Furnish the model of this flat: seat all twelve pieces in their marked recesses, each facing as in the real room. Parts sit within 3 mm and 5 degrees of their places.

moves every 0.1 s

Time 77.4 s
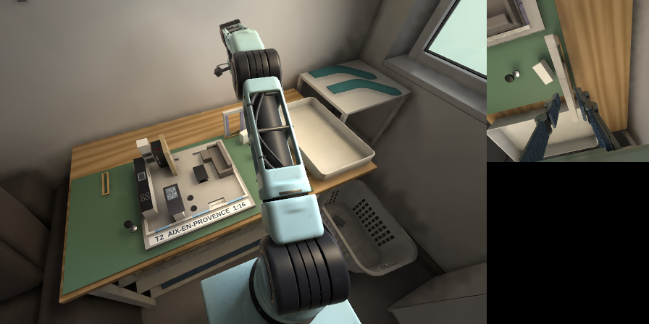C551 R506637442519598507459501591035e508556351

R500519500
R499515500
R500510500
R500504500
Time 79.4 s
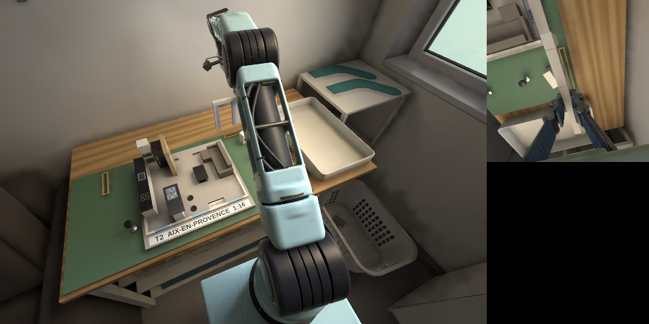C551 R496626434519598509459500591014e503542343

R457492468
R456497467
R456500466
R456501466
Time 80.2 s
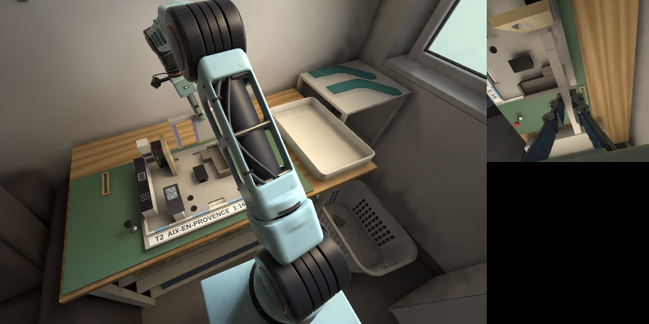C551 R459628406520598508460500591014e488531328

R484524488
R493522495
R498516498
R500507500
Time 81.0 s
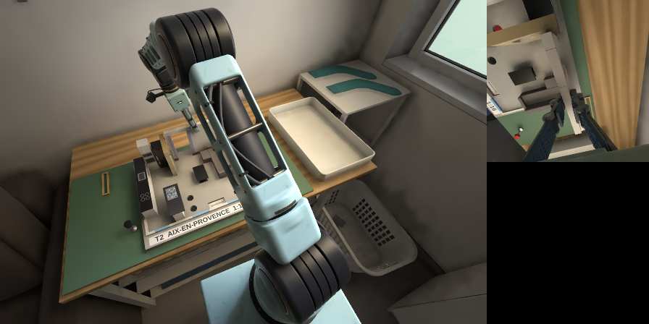C551 R455637403520598508460501591014e485533329

R500504497e497499496
R500505498
R500504499
R500505499
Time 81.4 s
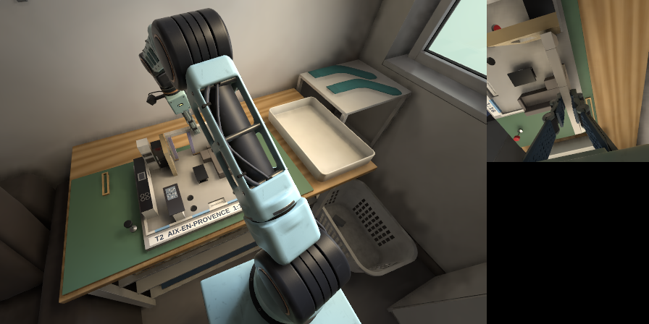C551 R455639402520598508460501591014e484534328

R500506499
R499506500
R500507500
hold
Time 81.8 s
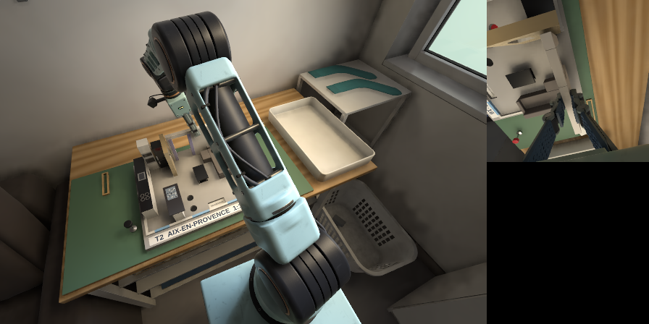C551 R455642402520598508460501591014e483535329

hold
hold
R500501500500499500515
hold
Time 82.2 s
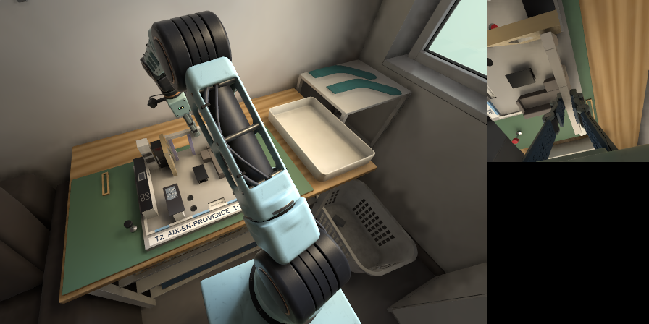C551 R455642402520598508459500591014e483534329

hold
hold
R500498500
R500490500500501500500
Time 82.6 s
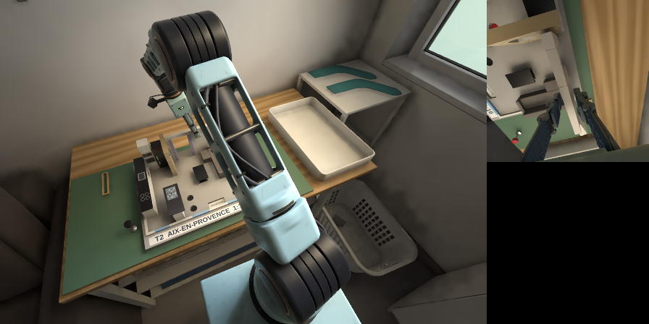C551 R455641402520598508459500591029e483534329

R501479500
R505468502500500501500
R512464505499498501519
R527474512498496503500
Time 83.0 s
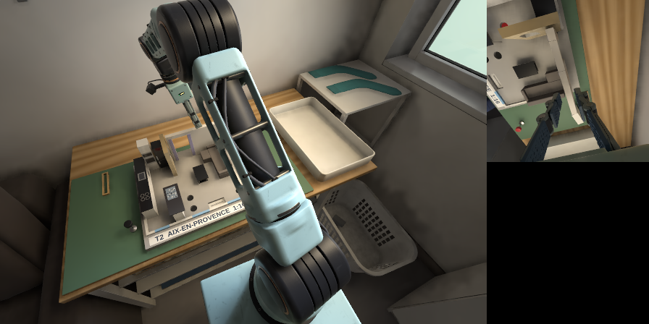C551 R458628404518598508457500591035e487529327

R540490518498495504500
R548502521497494505500
R546508520497493505500
R546511521497493505500
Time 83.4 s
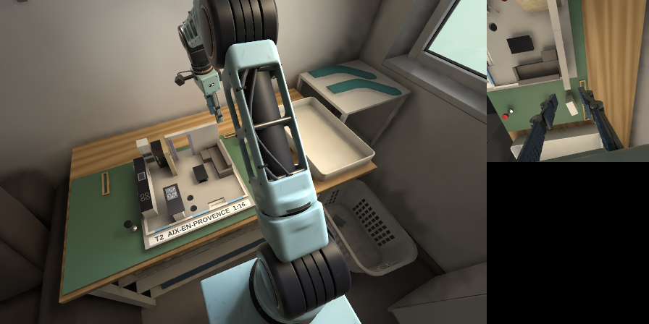C551 R476628411511599506450501587048e500527331

R546513521497494504500
R544516520497494504500
R542521518497494504500
R537526516498495504500
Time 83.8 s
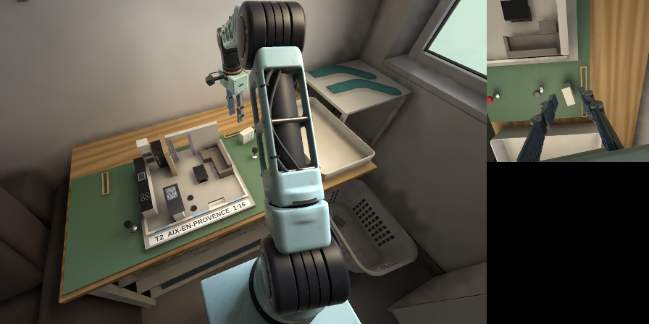C551 R495636420504600501442501582048e512533339

R533532514498496503500
R522533510499497502500
R513530507500498501500
R506523503
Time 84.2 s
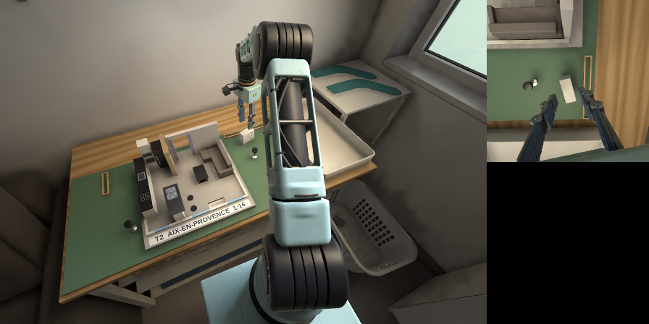C551 R506650424500600499438501579048e518542345

R502516501
R501508500
R500503500
R500500500500500500500
hold
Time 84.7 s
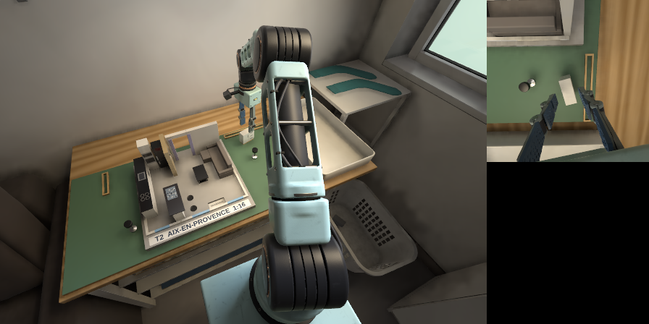C551 R506654424500600499438501579048e519544347

hold
R500506501
R500513501
R500520501
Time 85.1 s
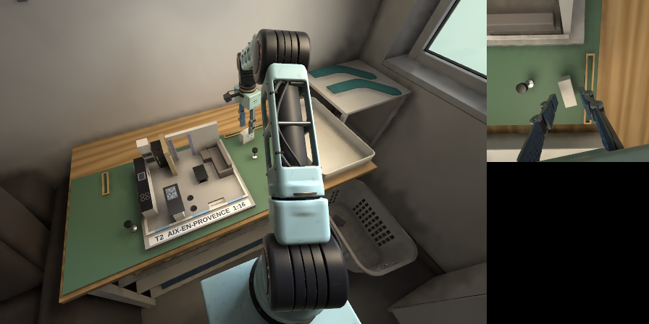C551 R506656424500600499438501579048e519546348

R500521500
R500518500
R500514500
R500509500
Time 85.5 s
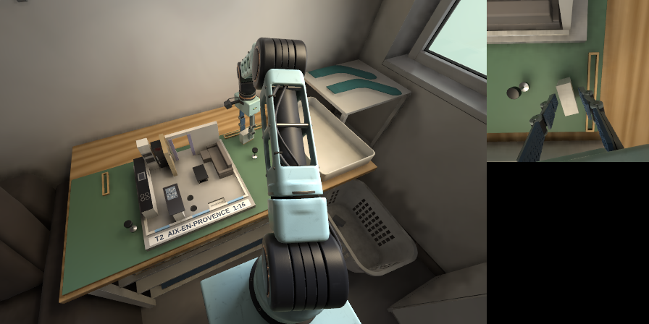C551 R506665424500600499438501579048e518550350

R500504500
hold
R500500500500500500460
R500500500500500500460
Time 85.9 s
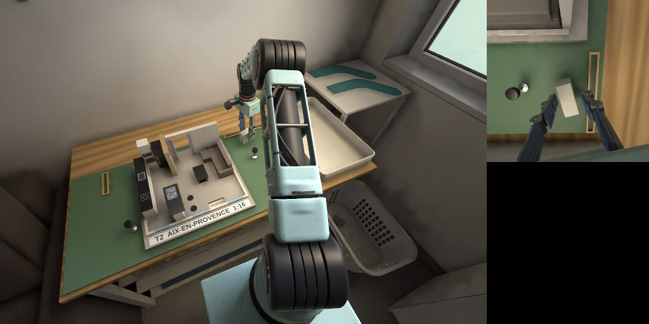C551 R506665424500600499438501579048e518550350

R500500500500500500460
R500500500500500500460
R500500500500500500469
hold
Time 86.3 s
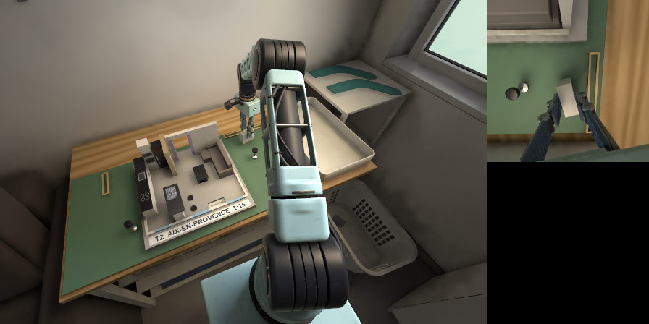C551 R506665424500600499438501579027e518550350

hold
hold
R500490500
R500478499500501500500
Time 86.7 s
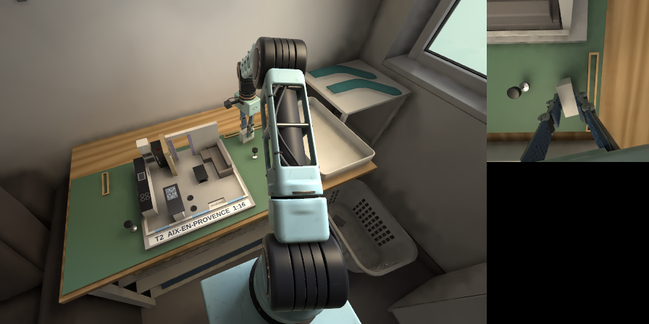C551 R506663424500600499438501579027e519549349

R499465495500506500500
R497459489500512500500e493471483
R494459482500520500500
R491465474499528500500
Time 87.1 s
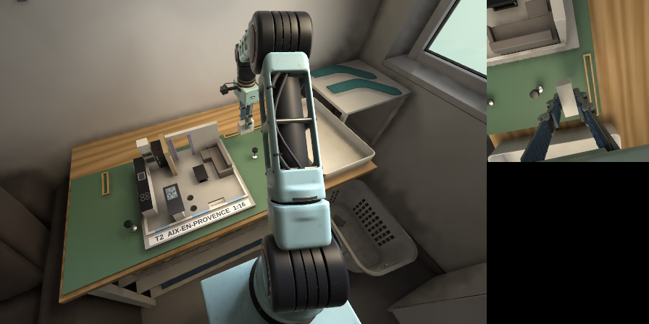C551 R505647420500600500453500589027e516537342

R490474469499534500500
R489481467499538500500
R489488465499540500500
R489493464499542500500
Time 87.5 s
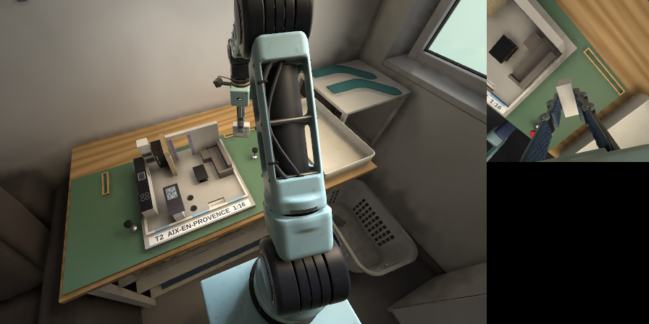C551 R499638404500600500515500599027e511524330

R489497464499542500500
R488499464499541500500
R488499464499542500500
R488499464499541500500
